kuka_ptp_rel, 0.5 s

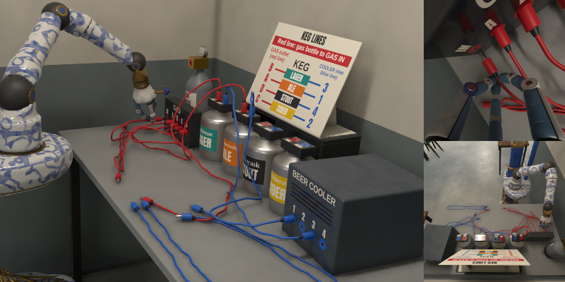R joints -56 49 -47 95 -117 -40 -48, 597 239 831, 32 18 -93, -84 -41 -36, 4, tips 0 -4 148, 16 9 146, -4 6 147. Torso joints 465. Base. Camera -202 -1684 1478, 46 82 -33, 88 -47 6

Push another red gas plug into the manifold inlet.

PTP_REL {A1 -1.37, A2 1.43, A3 -0.83, A4 -1.18, A5 -0.08, A6 0.50, A7 3.94}
GRIP(0.0)
